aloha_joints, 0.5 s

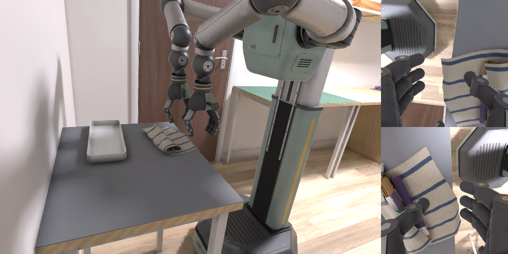R joints 102 19 -118 111 -63 6 0, 432 -72 66, -7 1 -100, -100 0 7, 43, tips 0 -31 145, 23 30 147, 0 30 147, -23 30 147. L joints 99 22 -114 117 -68 3 3, 400 76 69, -8 0 -100, 100 0 -8, 57, tips 0 38 145, 23 -37 147, 0 -37 147, -23 -37 147. Torso joints 710. Base. Camera 759 764 380, -39 -85 -36, -92 38 9
[1.734, 0.380, -1.988, 2.042, -1.180, 0.050, 0.051, 0.45, 0.000, 0.038, 0.145, 0.023, -0.037, 0.147, 0.000, -0.037, 0.147, -0.023, -0.037, 0.147, 1.779, 0.338, -2.057, 1.940, -1.108, 0.106, -0.008, 0.34, 0.000, -0.031, 0.145, 0.023, 0.030, 0.147, 0.000, 0.030, 0.147, -0.023, 0.030, 0.147, 0.710, 0.000, 0.000, 0.000]

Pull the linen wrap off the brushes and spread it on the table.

[1.730, 0.376, -1.986, 2.041, -1.179, 0.050, 0.054, 0.44, 0.000, 0.037, 0.145, 0.023, -0.037, 0.147, 0.000, -0.037, 0.147, -0.023, -0.037, 0.147, 1.777, 0.342, -2.060, 1.924, -1.109, 0.124, -0.026, 0.44, 0.000, -0.038, 0.145, 0.023, 0.036, 0.147, 0.000, 0.036, 0.147, -0.023, 0.036, 0.147, 0.710, 0.000, 0.000, 0.000]
